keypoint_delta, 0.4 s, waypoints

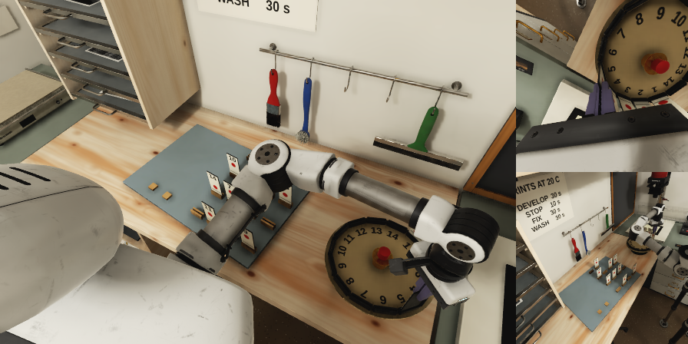R 298 665 260, 0 100 1, -29 0 96, 2. Base. Camera 844, -4 74 67, 100 5 0

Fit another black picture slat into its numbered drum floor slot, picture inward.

R500503500507499477493499523 B500500500
